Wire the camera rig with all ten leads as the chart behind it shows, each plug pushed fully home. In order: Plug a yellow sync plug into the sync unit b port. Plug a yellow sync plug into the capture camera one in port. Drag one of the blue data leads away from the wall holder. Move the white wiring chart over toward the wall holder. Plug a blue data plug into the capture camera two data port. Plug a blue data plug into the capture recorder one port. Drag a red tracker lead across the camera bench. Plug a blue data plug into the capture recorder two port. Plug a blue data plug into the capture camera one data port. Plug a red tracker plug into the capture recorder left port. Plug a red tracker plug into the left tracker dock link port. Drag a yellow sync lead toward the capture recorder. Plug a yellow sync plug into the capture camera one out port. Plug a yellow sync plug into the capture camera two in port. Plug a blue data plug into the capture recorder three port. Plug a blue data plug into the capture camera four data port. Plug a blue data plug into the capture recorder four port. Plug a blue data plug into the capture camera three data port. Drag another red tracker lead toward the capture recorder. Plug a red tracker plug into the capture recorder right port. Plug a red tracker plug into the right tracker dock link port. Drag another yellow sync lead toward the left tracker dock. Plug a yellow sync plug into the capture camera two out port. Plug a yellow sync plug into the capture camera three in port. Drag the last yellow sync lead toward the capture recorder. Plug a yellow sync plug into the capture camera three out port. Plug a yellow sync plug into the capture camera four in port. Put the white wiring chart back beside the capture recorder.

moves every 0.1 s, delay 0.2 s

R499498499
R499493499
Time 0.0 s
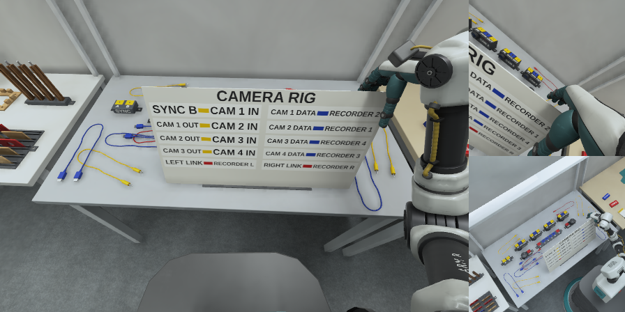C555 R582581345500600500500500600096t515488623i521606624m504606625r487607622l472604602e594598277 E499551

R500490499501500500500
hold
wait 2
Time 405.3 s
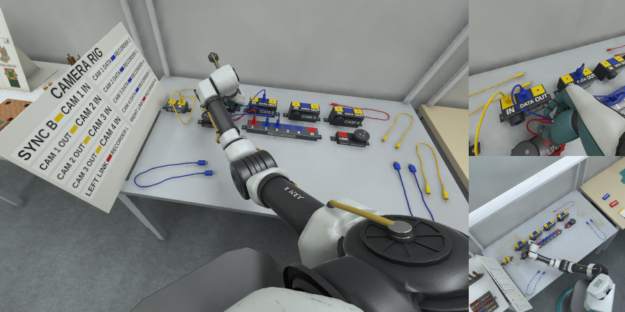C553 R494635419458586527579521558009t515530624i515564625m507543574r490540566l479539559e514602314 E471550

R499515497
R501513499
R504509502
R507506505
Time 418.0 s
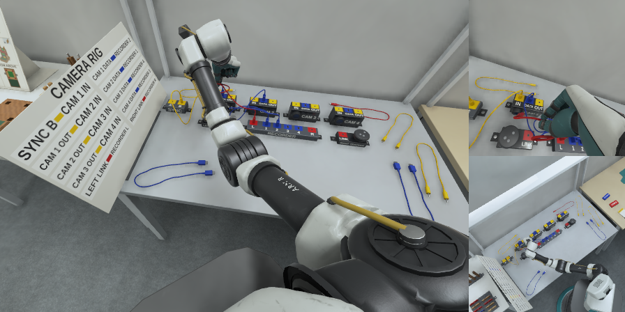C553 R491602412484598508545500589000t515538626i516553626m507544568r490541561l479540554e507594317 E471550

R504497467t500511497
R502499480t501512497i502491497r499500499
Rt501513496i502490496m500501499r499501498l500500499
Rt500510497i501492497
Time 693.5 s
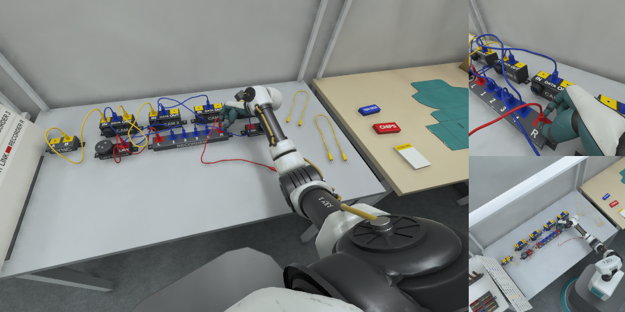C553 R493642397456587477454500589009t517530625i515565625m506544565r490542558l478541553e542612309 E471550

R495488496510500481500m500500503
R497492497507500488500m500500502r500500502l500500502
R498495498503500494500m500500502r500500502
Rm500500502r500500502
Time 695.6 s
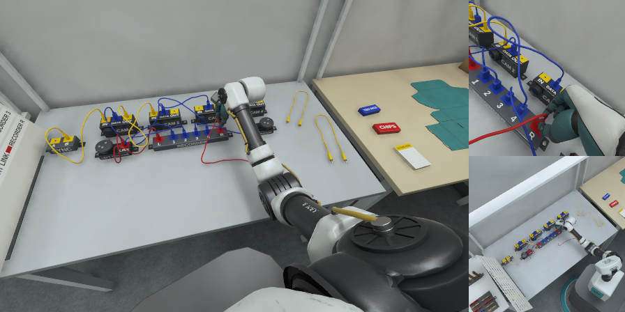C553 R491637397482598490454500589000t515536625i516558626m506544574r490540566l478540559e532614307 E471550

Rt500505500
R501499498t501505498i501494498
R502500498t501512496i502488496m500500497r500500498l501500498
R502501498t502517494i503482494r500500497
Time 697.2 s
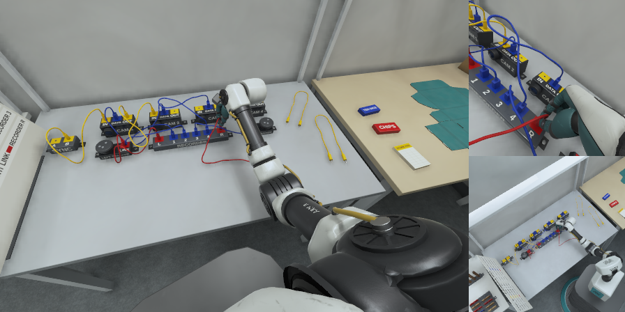C553 R492638397481598491454499589000t515540624i519555626m506544564r490541557l478541552e532614307 E471550

R500511496r499502499l500501500
R500512496
R500511497
R501508498
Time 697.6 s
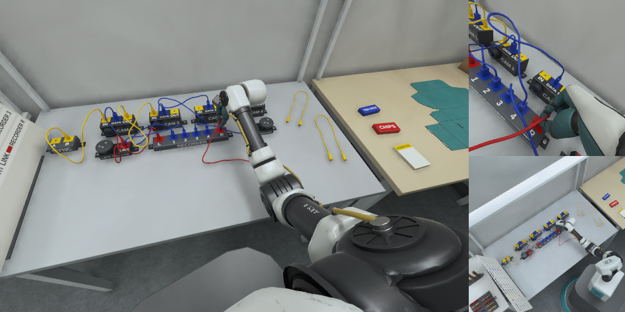C553 R492639397481598491454499589000t514541624i519553626m506545563r490543556l478542551e533615306 E471550

R502507499
hold
hold
R501502499t503511496i500488495r500500501
R499499498t502501499i499497498m500499504r500498504l500500502
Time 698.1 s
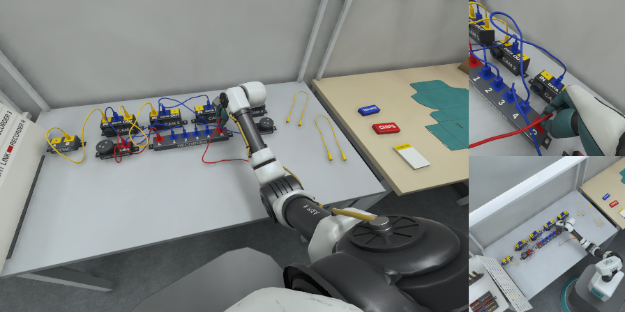C553 R492640397481598491454499589000t514543624i519551625m506545563r489543556l478542551e533615306 E471550

R499498499t501489500i497509500m500500506r500498507l501497505
Rt501485501i498515501m500498508r500498508l501497507
Ri497517501m500500507
R500497498i497512500m500500505r500499503l501500503
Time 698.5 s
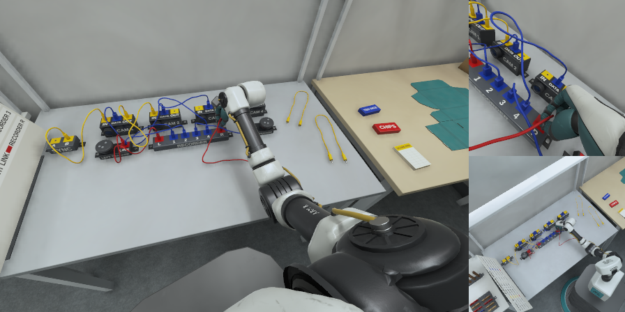C553 R491640396482598490454500589002t515534624i517558625m506544569r490541563l478539556e532615305 E471550

Ri498503500r500500502
R501491500t500499500
R505482503i500498500l500500501
R508465506
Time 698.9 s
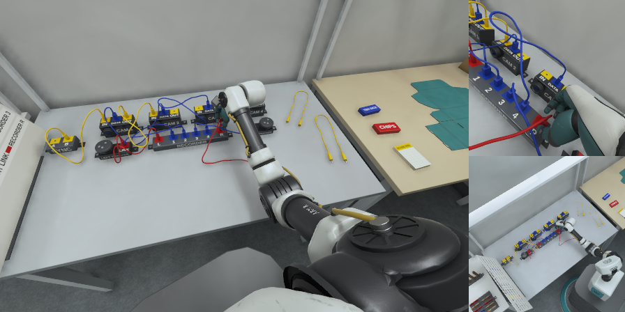C553 R491639396482598490454500589013t515528625i515568626m506544574r490540566l479539559e532615306 E471550

R509450505
R515443499500502498500i500499500
R524444488501505495500
R536463477501509490500
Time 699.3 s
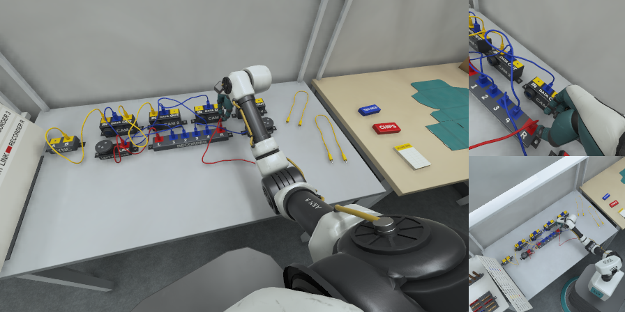C553 R495623398482598491455500589013t515528625i515567625m506544574r490540566l479539560e534610311 E471550

R548489470500514485500
R558510467500517482500
R562519466500519480500
R562521466500519480500
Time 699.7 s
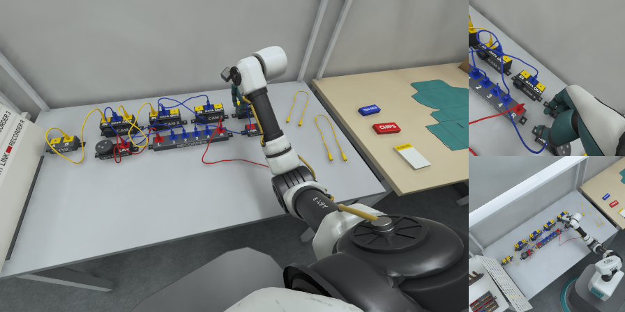C553 R513616388497600493471505595013t515528625i515567625m506544574r490540566l479539560e543613308 E471550

R561521466500519480500
R560521467501519480500
R561521467501519479500
R562521467500519479500
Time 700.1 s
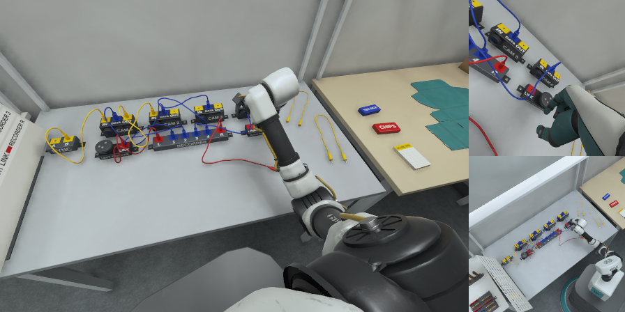C553 R534623377518598492494509599013t515528625i515567625m506544574r490540566l479539560e553618299 E471550

R562521468500519480500
R560521469500518480500
R554519471501516482500
R546515475500514484500
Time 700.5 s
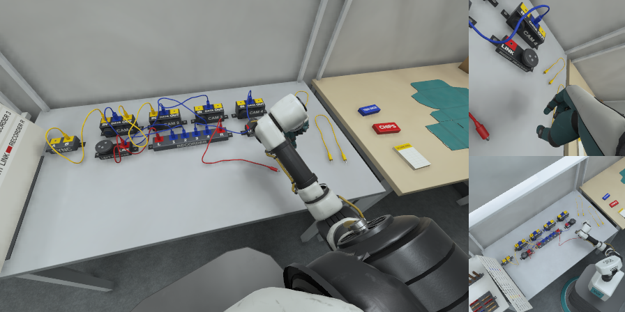C553 R561632363542589484524506597013t515528625i515567625m506544574r490540566l479539560e570620284 E471550

R535511481500511488500
R522507488500507492500
hold
hold
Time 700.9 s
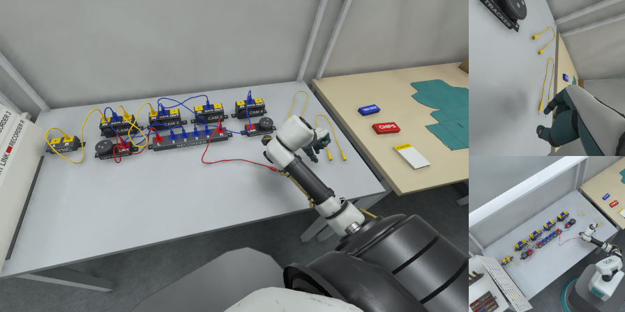C553 R576637355553581477539500592013t515528625i515567625m506544574r490540566l479539560e579618277 E471550

R499498500
hold
B500501500
B504507500
B511519499
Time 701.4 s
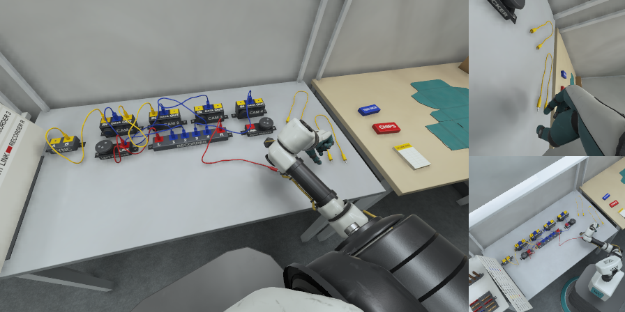C553 R577637355554581477539500592013t515528625i515567625m506544574r490540566l479539560e580618277 E471550

B519532499
B525544499
B529551499
B530554498
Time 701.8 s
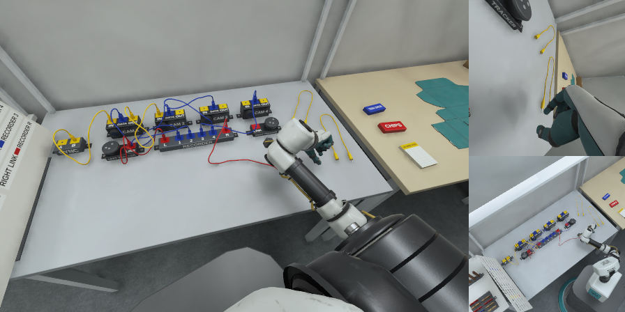C553 R575637355554581477539500592013t515528625i515567625m506544574r490540566l479539560e576618277 E471550

B528550498
B525543498
B519533499
B511519500
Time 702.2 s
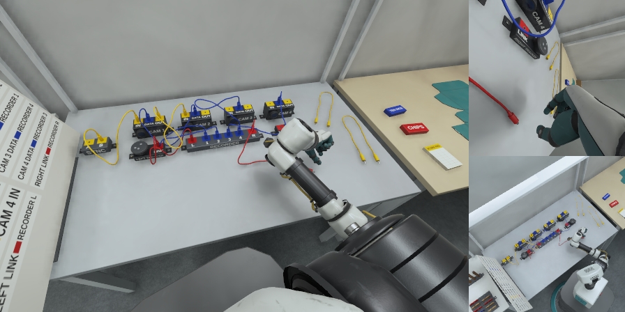C553 R577637355554581477539500592013t515528625i515567625m506544574r490540566l479539560e581618277 E471550

hold
hold
hold
hold
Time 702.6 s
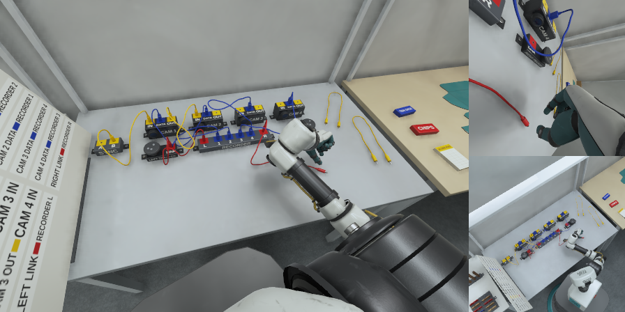C553 R577637355554581477539500592013t515528625i515567625m506544574r490540566l479539560e581617277 E471550

hold
hold
hold
hold
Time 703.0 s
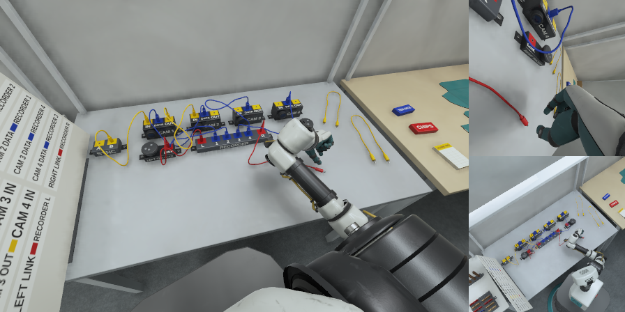C553 R576637355554581477539500592013t515528625i515567625m506544574r490540566l479539560e580618277 E471550

hold
hold
hold
R501502499
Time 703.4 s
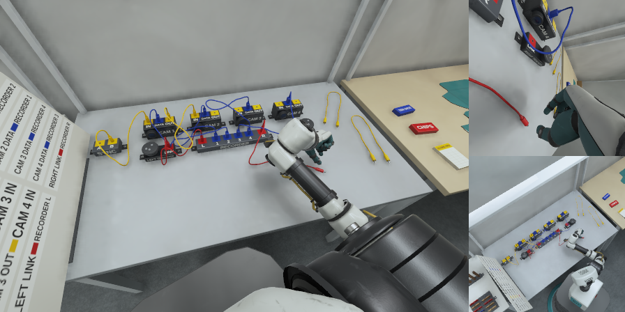C553 R577637355554581477539500592013t515528625i515567625m506544574r490540566l479539560e580618277 E471550

R503505500500501500500
R503505500
hold
R499499499
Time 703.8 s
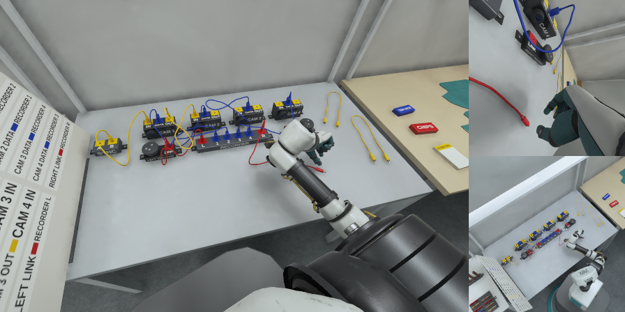C553 R578639355554581476540500592013t515528625i515567625m506544574r490540566l479539560e580617277 E471550

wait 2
R500504499498501495500
R501510498495501489500
R501514498493502486500
R501514498494502485500
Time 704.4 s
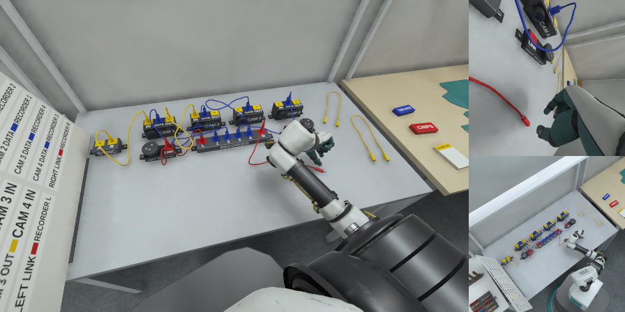C553 R578640355556579475541500591013t515528625i515567625m506544574r490540566l479539560e575620276 E471550

R502514498494502485500
R502515497494501486500
R501515498496501491500
R500515498
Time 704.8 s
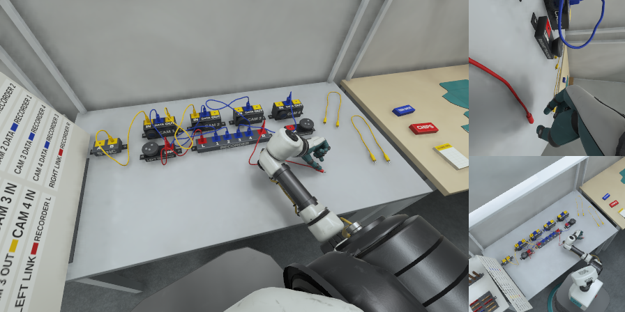C553 R579645354570564467543500590013t515528625i515567625m506544574r490540566l479539560e564626275 E471550

R499513499500500499500
R500510499
R499506499
hold
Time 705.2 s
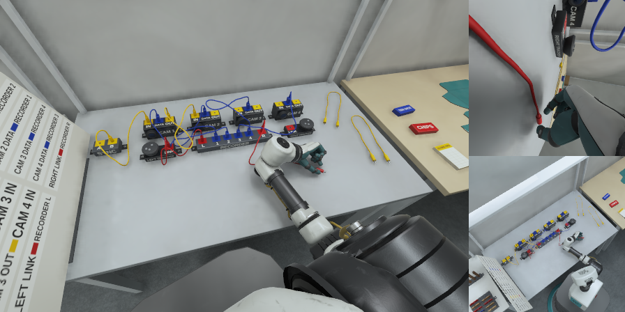C553 R580651353573558465544500590013t515528625i515567625m506544574r490540566l479539560e561627274 E471550

R499499499
hold
Rt501499500
Rt500505500i500494500
hold
Ri501494500
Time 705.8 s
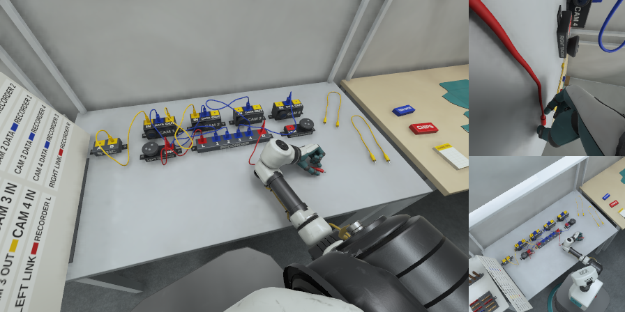C553 R580652353573559465544500590011t514528624i515566626m506544574r490540566l479539560e561627274 E471550

Rt501505500i501493500
Rt500504500i501493500
Rt500504500i501492499
Rt500501500i501495499
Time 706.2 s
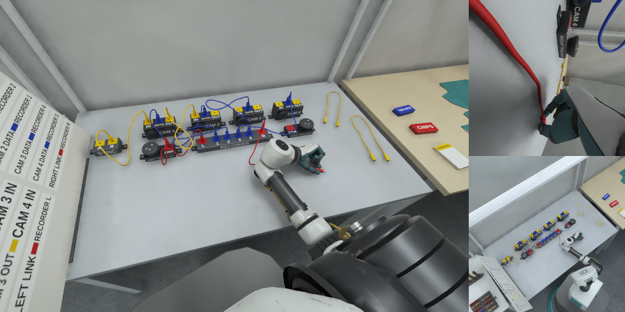C553 R580652354573559465543500590002t515535625i515560627m506544574r490540566l479539560e561627274 E471550

Rt501508497i502490496m500500499r500500499l500500499
Rt502514495i503484494m500500497r500500497l501500497
Rt502518493i503481492
Ri503482493m500500497r500500497l501501497
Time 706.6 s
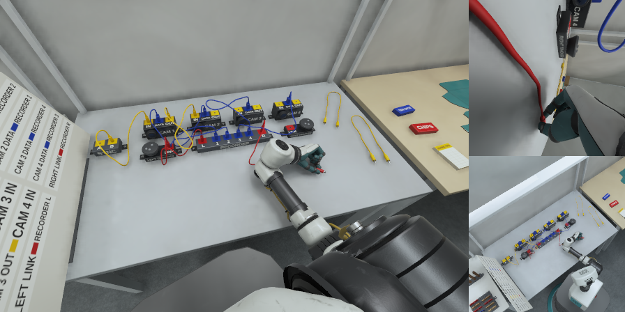C553 R580652354573559465543500590000t515536624i516557626m506544573r490540565l479539559e561627274 E471550

Rm500500497r500500497l501500497
Rm500500497l500500498
Rt502516494m500500497r500500497l500500498
hold
